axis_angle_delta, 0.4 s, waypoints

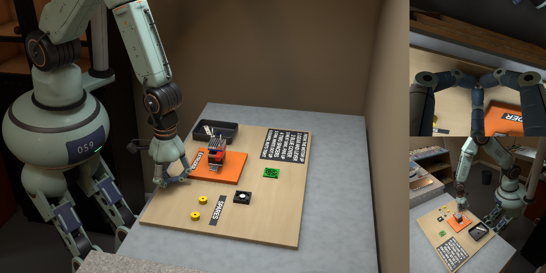R 402 -1 14, 0 0 -100, -18 98 0, 7, tips 0 -10 131, 10 6 131, -10 6 131. Base. Camera 1110 -698 717, -56 67 -49, 78 63 -3

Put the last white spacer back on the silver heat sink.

position: 0.0 0.0 1.8; rotation: 0.35 -0.22 0.91 0.9; gripper: 0.0; thumb: 0.0 1.0 -0.7; index: -1.3 -0.7 -1.1; middle: 1.3 -0.7 -1.1
base: 0.0 0.0 0.0
